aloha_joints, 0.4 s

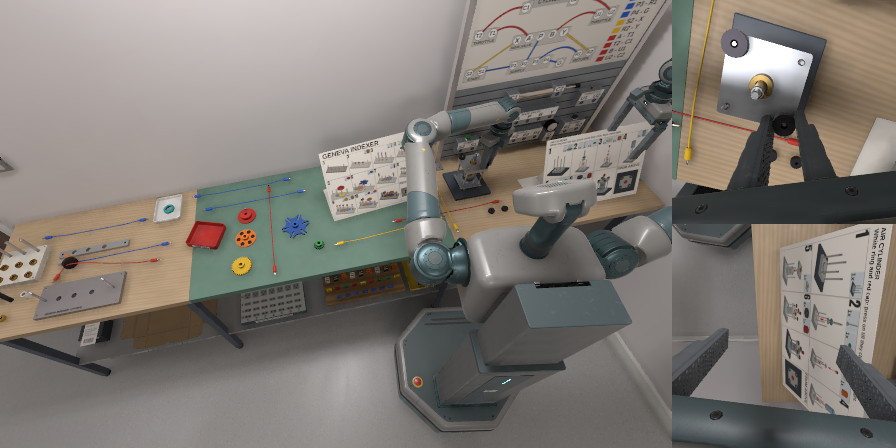R joints 152 63 -129 100 -62 105 -59, 484 -473 346, 0 0 -100, 100 0 0, 128. L joints 103 1 -95 79 -76 88 109, 604 -105 159, 0 0 -100, 54 -84 0, 25. Torso joints 611. Base. Camera -378 445 1192, 58 6 -82, -2 -100 -8
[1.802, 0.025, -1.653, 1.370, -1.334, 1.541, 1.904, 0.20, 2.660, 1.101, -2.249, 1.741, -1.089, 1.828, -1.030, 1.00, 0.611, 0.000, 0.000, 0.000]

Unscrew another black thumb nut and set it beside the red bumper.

[1.831, 0.020, -1.688, 1.366, -1.298, 1.517, 2.432, 0.00, 2.660, 1.101, -2.249, 1.740, -1.089, 1.828, -1.030, 1.00, 0.611, 0.000, 0.000, 0.000]
